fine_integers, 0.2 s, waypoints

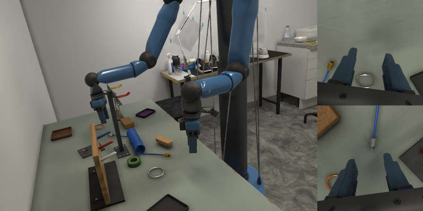R 569 -332 102, -5 5 -100, 69 72 0, 46. L 500 227 102, 5 -5 -100, 68 74 0, 46. Base. Camera 1110 823 622, -58 -73 -36, -74 66 -13
56930,-33172,10217,-11442,-28518,-403,4643,50046,22749,10209,11168,28704,-429,4587,0,0,0

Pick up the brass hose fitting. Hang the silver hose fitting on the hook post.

56942,-33093,9080,-12997,-27727,-510,4643,50387,17963,8976,12737,27933,-534,4587,9,2,1
